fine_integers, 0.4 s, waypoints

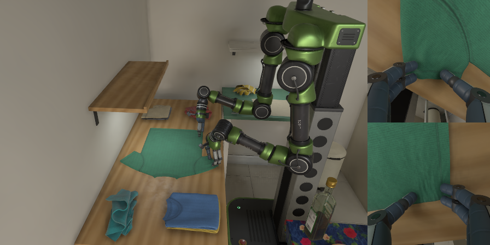R 429 -192 18, 2 0 -100, -9 -100 0, 38, tips 0 -28 146, 12 27 146, -12 27 146. L 355 72 18, 0 0 -100, 51 -86 0, 37, tips 0 28 145, 12 -26 146, -12 -27 146. Base. Camera 395 1179 891, 8 -86 -51, -100 -9 -1
42910,-19220,1794,-31364,1448,-341,3790,0,-2801,14561,1151,2723,14645,-1152,2675,14649,35548,7249,1797,-30271,-8365,-42,3717,0,2770,14540,1152,-2634,14641,-1151,-2682,14629,0,0,0

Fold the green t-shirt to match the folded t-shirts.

42882,-18860,1507,-31376,1472,-360,2294,0,-1992,14574,1152,1957,14644,-1152,1897,14654,35601,7195,1567,-30274,-8365,-31,2412,0,2007,14540,1152,-1969,14634,-1152,-2047,14619,-14,-15,-1
